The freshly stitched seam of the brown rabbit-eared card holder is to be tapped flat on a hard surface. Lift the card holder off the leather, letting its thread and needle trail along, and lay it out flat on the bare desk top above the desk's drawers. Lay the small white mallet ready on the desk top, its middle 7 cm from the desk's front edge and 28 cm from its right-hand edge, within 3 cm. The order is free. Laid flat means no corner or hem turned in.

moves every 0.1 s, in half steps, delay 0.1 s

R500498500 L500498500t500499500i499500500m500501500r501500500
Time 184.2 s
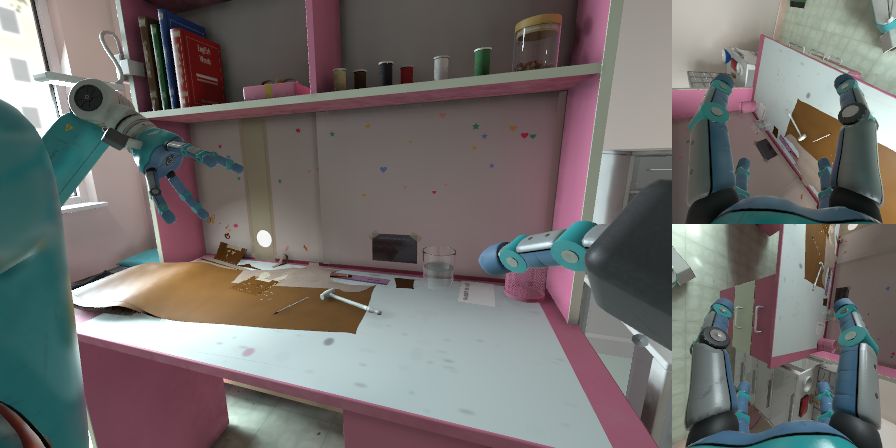C513 R532527281490565575579459546126t500427623i572500623m500572623r428500623e553544192 L446515378575564486450542424126t500573623i573500623m500427623r427500623e365535361

L507506505499496503500t500491500i491500500m500509500r509500500
L520516514499490507500t500488500i488500500m500512500r512500500
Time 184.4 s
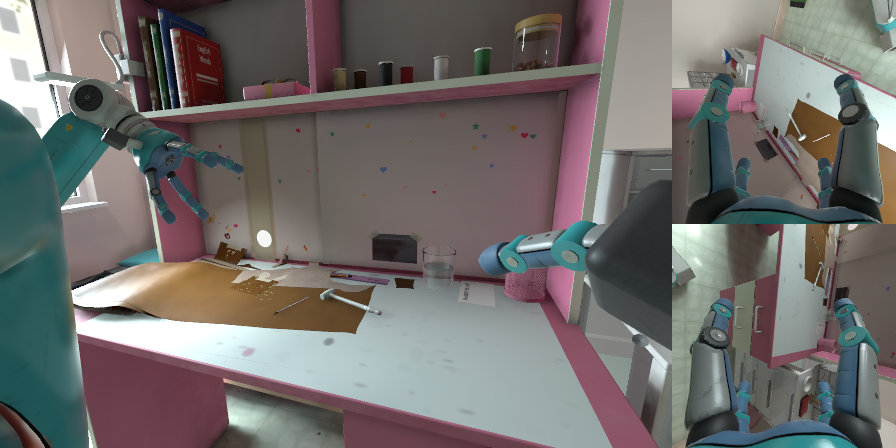C513 R532527281490565575579459546126t500427623i572500623m500572623r428500623e553544192 L446515378575564486450542424126t500572623i572500623m500428623r428500623e365535361

L533530522499484510500t500489500i489500500m500511500r511500500
L542538529500480512500t500492500i489500500m500511500r511500500
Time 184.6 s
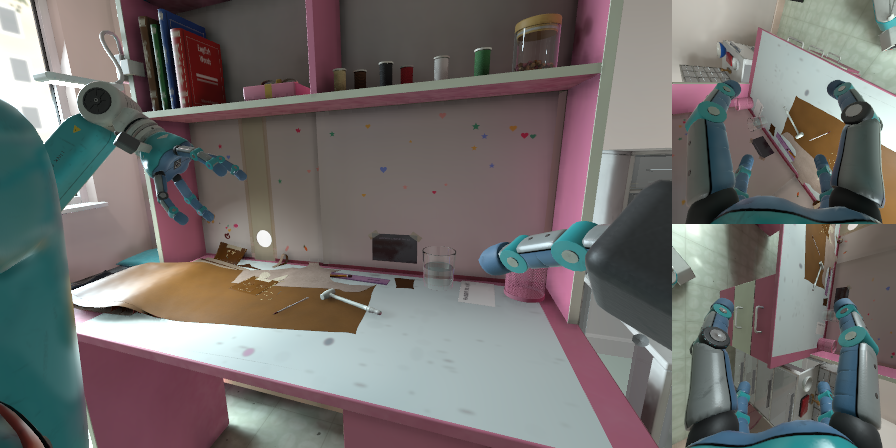C513 R532527281490565575579459546126t500427623i572500623m500572623r428500623e553544192 L450519381573568490453539421110t500562623i562500623m500438623r438500623e366534362

L552546535500474516500t500494500i489500500m500511500r511500500
L559552540499472519500t500495500i489500500m500511500r511500500
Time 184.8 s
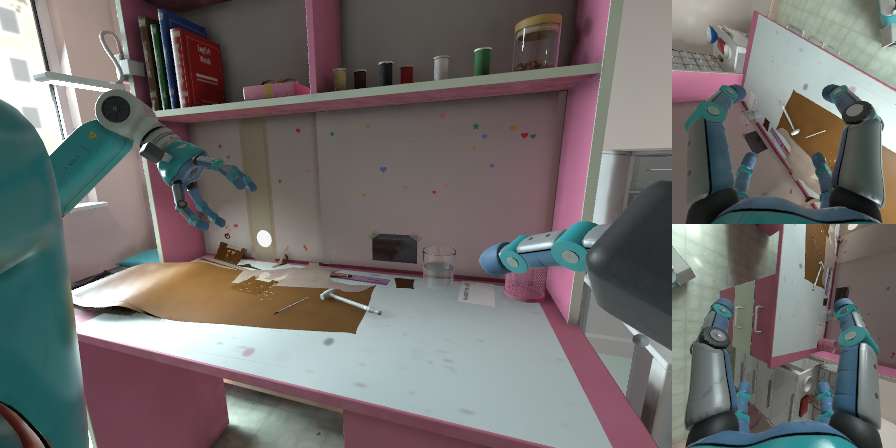C513 R532527281490565575579459546126t500427623i572500623m500572623r428500623e553544192 L455524385569572497458536417100t500558624i556500624m500444624r444500624e367531364

L561556543497470520500t500495500i489500500m500511500r511500500
L562556545499470519500t500494500i489500500m500511500r511500500e528448541
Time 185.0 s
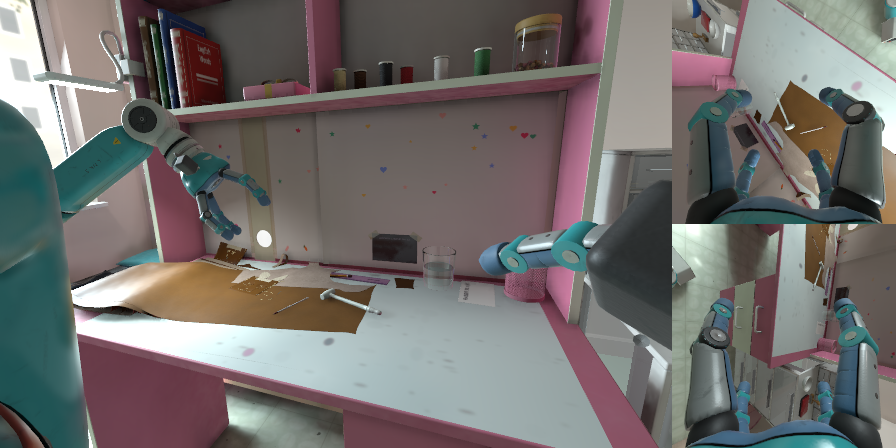C513 R532527281490565575579459546126t500427623i572500623m500572623r428500623e553544192 L462531390564577503465533412091t500555624i550500623m500450623r450500623e369527368

L564556544499470519500t500492500i489500500m500511500r511500500e535442545
L563556542497470520500t500492500i490500500m500510500r510500500e548432548
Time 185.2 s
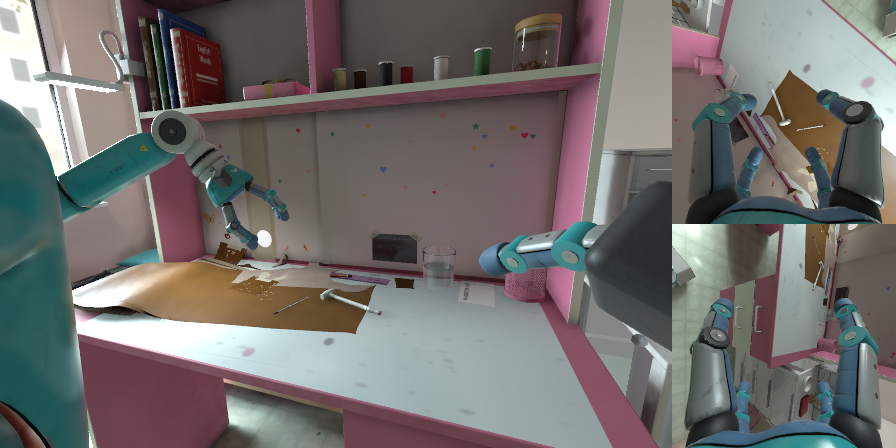C513 R532527281490565575579459546126t500427623i572500623m500572623r428500623e553544192 L469537395557582510473530409080t500551624i543500624m500457624r457500624e373520373

L563556542497470520500t500491500i495500500m500505500r505500500
L563556542499470519500t500492500i496500500m500504500r504500500
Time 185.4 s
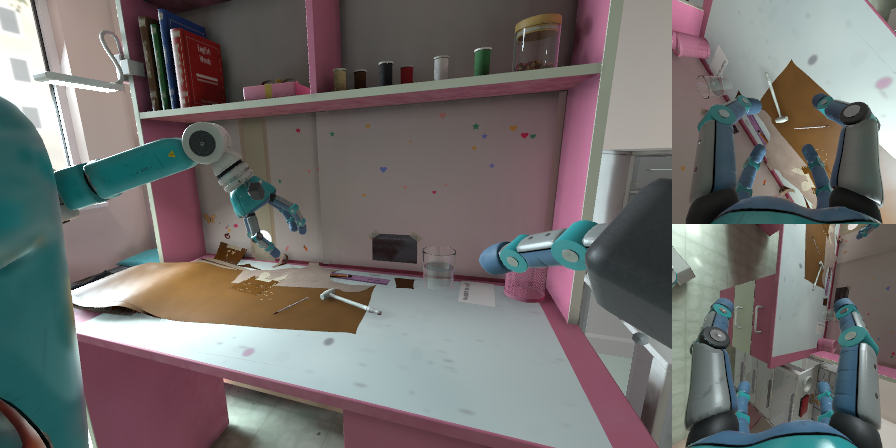C513 R532527281490565575579459546126t500427623i572500623m500572623r428500623e553544192 L474542399551585513479528406073t500547624i539500624m500461624r461500624e376516376

L555548536500474516500t500497500
L538534527500480512500t500492498i485500496m500515496r515500496
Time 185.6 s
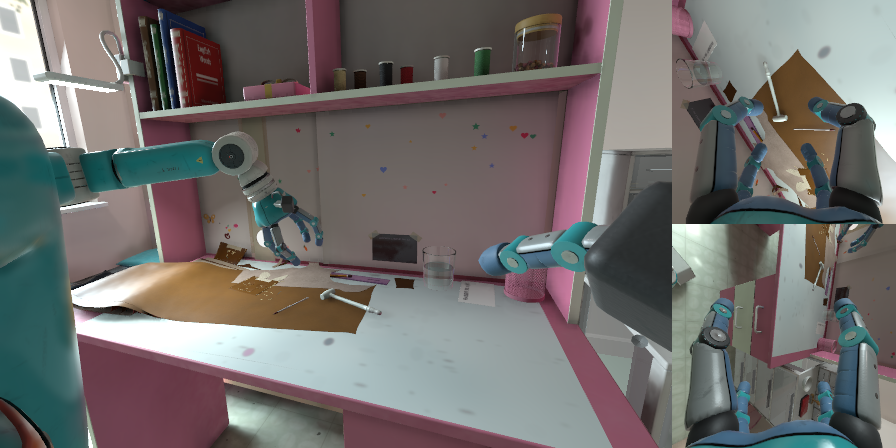C513 R532527281490565575579459546126t500427623i572500623m500572623r428500623e553544192 L482550404541589519488526404065t500541624i538500624m500462624r463500624e388503383

L525522520499486507500t500496500i499500500m500501500r501500500e550452515
R497496499 L523518519499488507500t500492499i491500498m500509498r509500498e541494516
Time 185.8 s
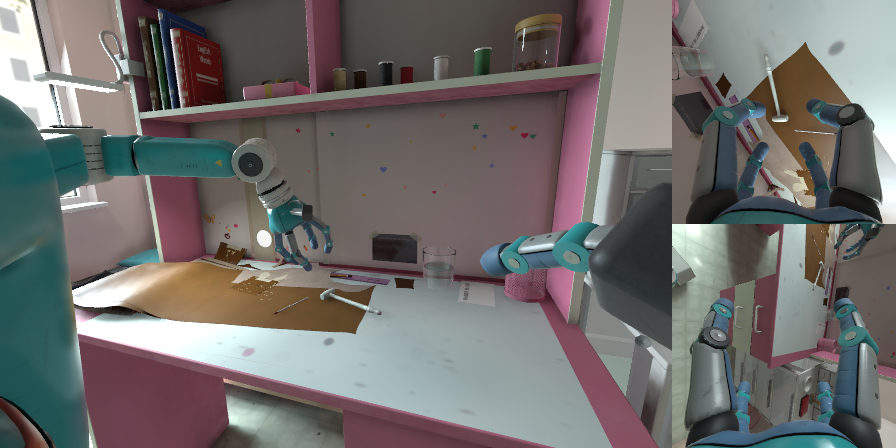C513 R532527281490565575579459546126t500427623i572500623m500572623r428500623e553544192 L484552406538590521492526404057t500539623i532500622m500468622r468500622e391499384

L524520518499488507500t500499500i506500501m500494501r494500501e540532518
L531524522499486507500e547562522
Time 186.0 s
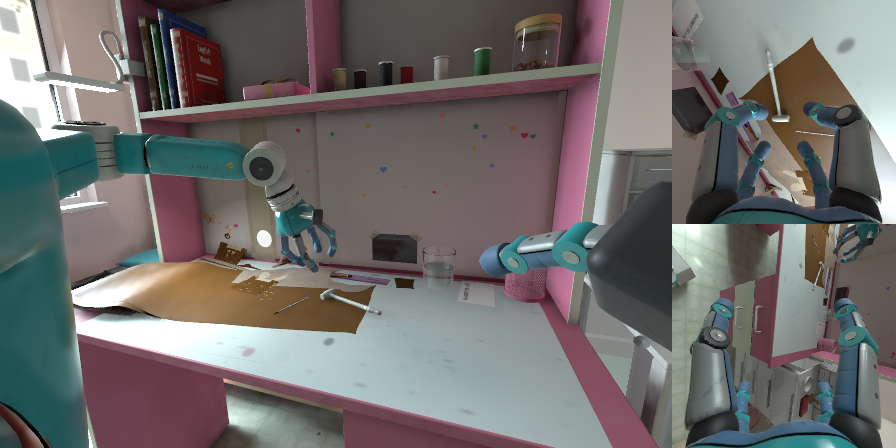C513 R532527281490565575579459546126t500427623i572500623m500572623r428500623e553544193 L487555409534591523497526403052t500535623i530500622m500470622r470500622e398500387

L538532527499482510500e560582521
L542534525500482512500
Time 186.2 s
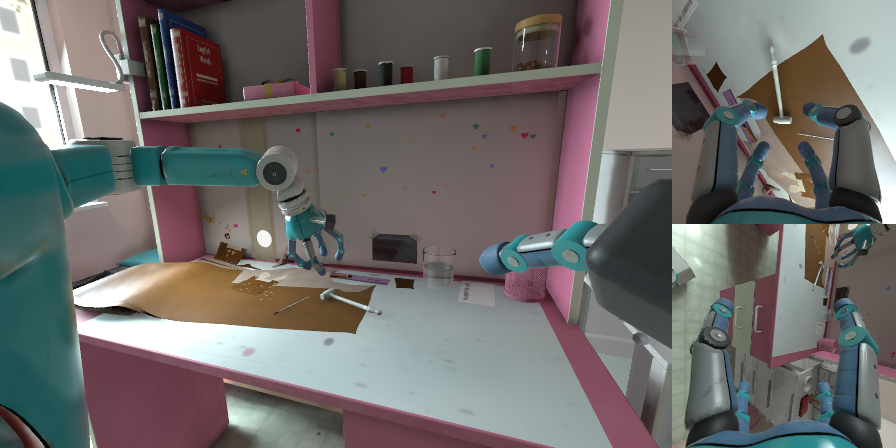C513 R532527281490565575579459546126t500427623i572500623m500572623r428500623e553544193 L491559412529593525502525403058t500536623i535500623m500465623r465500623e404508389

L534530520500486512500
L521516513501490506500
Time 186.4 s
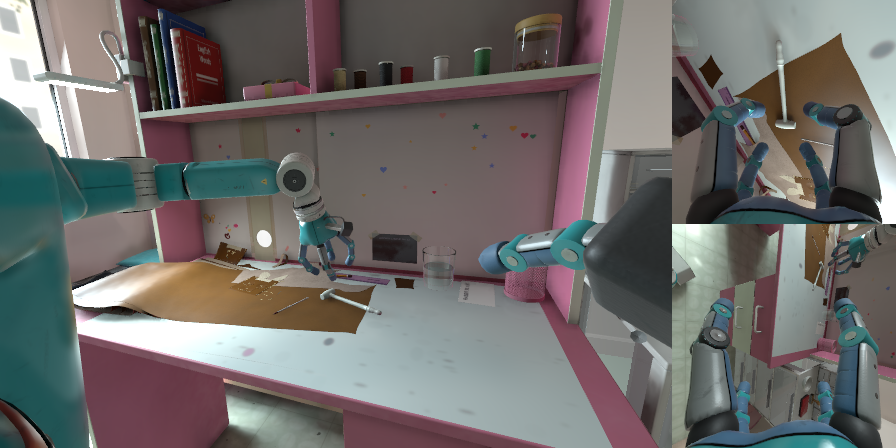C513 R532527281490565575579459546126t500427623i572500623m500572623r428500623e553544192 L495563414523594526506525403059t500536623i536500623m500464623r464500623e411514390

L508504507
hold
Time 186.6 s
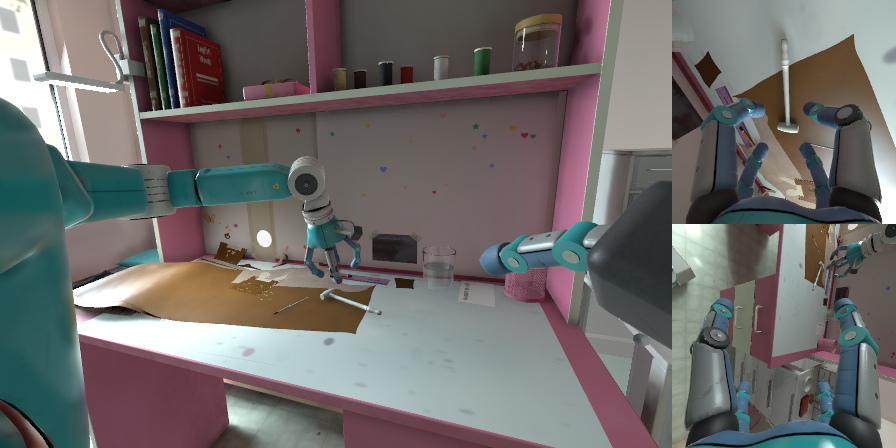C513 R532527281490565575579459546126t500427623i572500623m500572623r428500623e553544192 L496564415522594527509525404059t500536623i536500623m500464623r464500623e413516390

L499498498500500500500
hold
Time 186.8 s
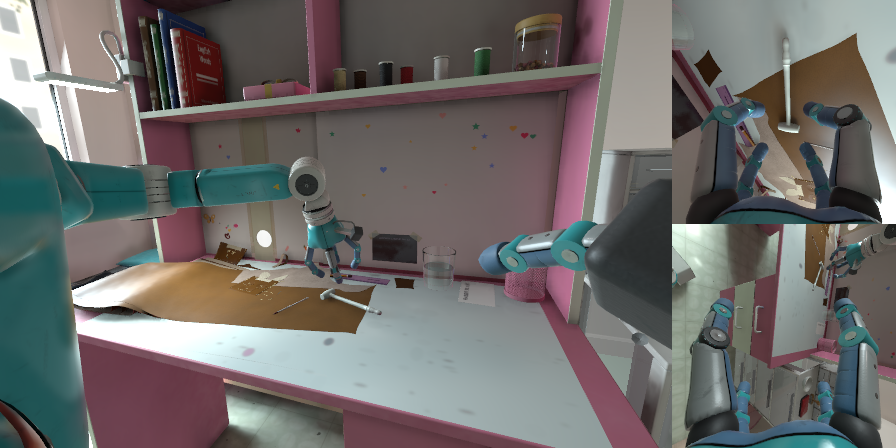C513 R532527281490565575579459546126t500427623i572500623m500572623r428500623e553544192 L496564415522594527509525404059t500536623i536500623m500464623r464500623e413516390

hold
hold
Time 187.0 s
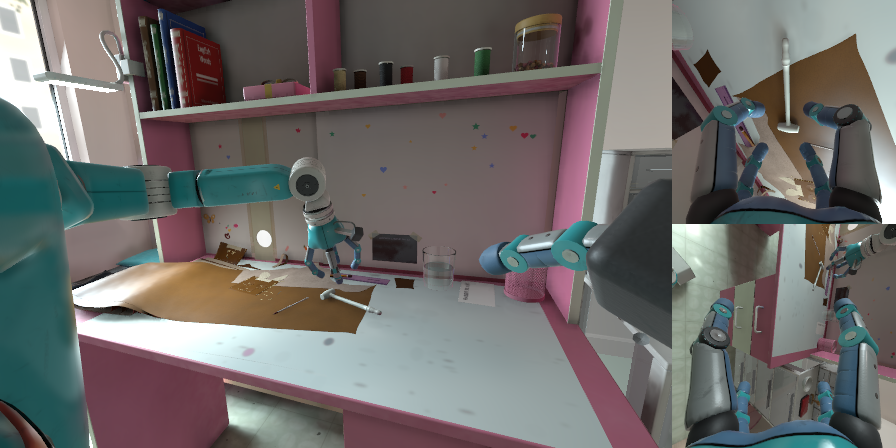C513 R532527281490565575579459546126t500427623i572500623m500572623r428500623e553544192 L496564415521594527509525404059t500536623i536500623m500464623r464500623e413516390

hold
L497494499
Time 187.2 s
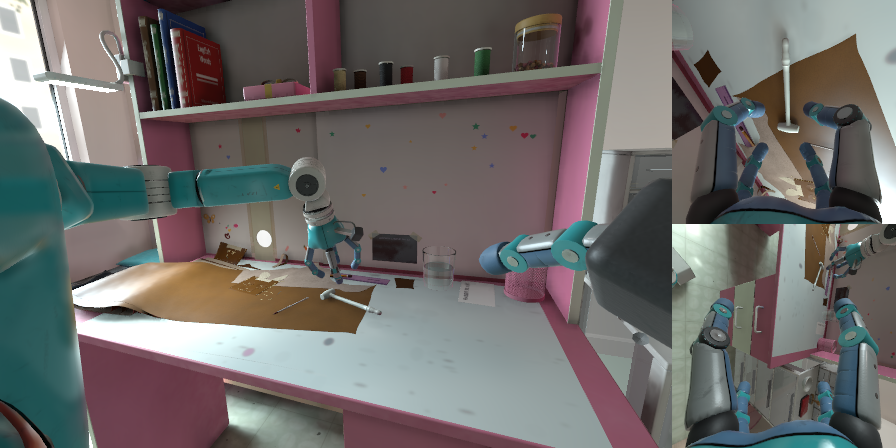C513 R532527281490565575579459546126t500427623i572500623m500572623r428500623e553544192 L496564415522594527509525404059t500536623i536500623m500464623r464500623e413516390

L497492499
hold
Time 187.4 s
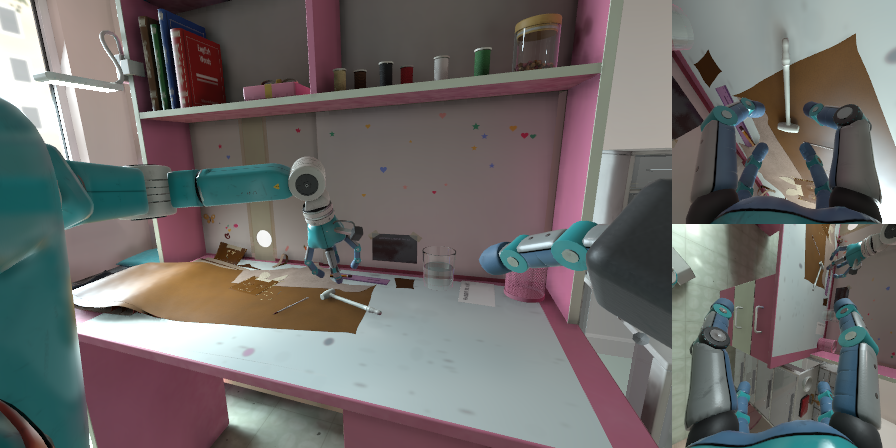C513 R532527281490565575579459546126t500427623i572500623m500572623r428500623e553544192 L496563415522594527509525404059t500536623i536500623m500464623r464500623e413516390

hold
hold
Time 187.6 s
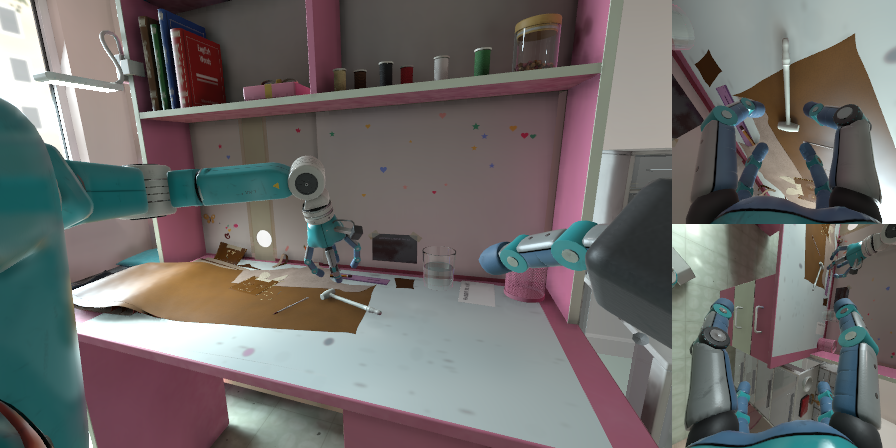C513 R532527281490565575579459546126t500427623i572500623m500572623r428500623e553544192 L496563415522594527509525404059t500536623i536500623m500464623r464500623e413516390

L499514503t500493500i496500500m500504500r504500500
L500532509500498500500t500490500
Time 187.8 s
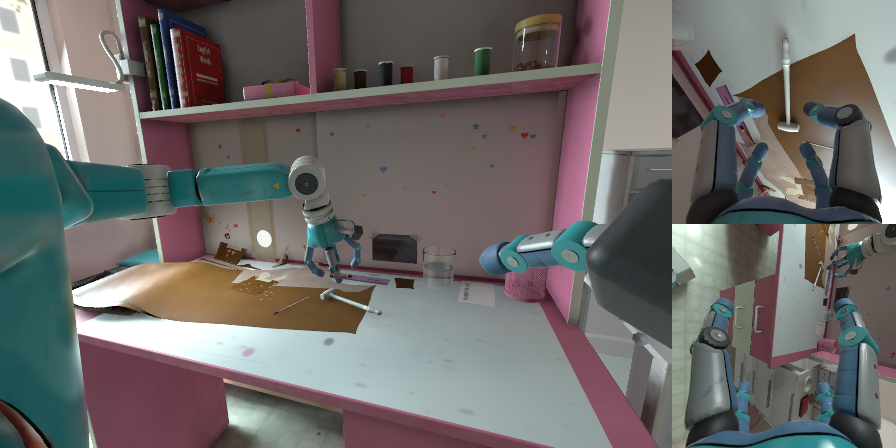C513 R532527281490565575579459546126t500427623i572500623m500572623r428500623e553544192 L496564415522594527509525404057t500535623i536500623m500464623r464500623e413516390

L501548513500496500500t500496500i496500500m500504500r504500500
L502552515500496500500t500496500i496500500m500504500r504500500
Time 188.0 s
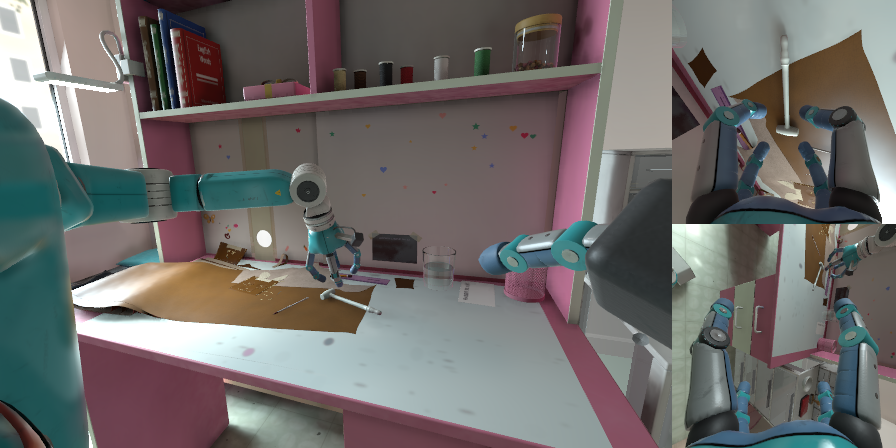C513 R532527281490565575579459546126t500427623i572500623m500572623r428500623e553544192 L496568416521594527509525404049t500529623i533500623m500467623r467500623e413517390

L501550513500496500500i496500500m500504500r504500500
L503544514500496500500i496500500m500504500r504500500
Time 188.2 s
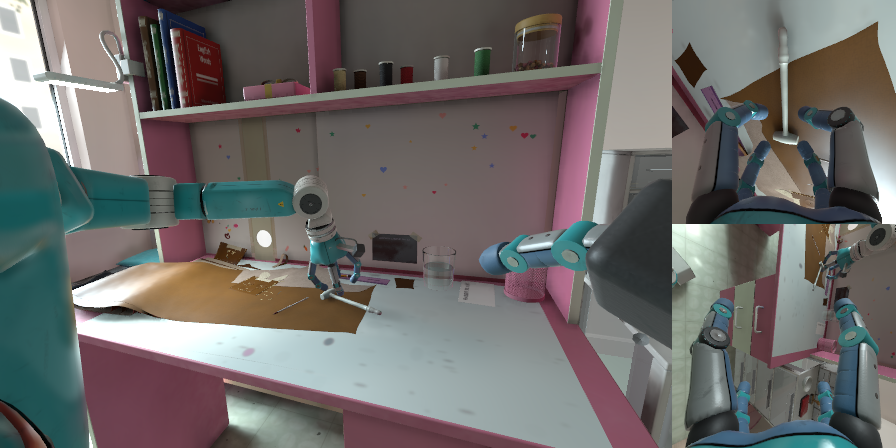C513 R532527281490565575579459546126t500427623i572500623m500572623r428500623e553544192 L496575418521594527511525404045t500528623i531500623m500469623r469500623e414522390

L503536510t500501500i499500500m500501500r501500500
L505528509t500494499i491500498m500509498r509500498
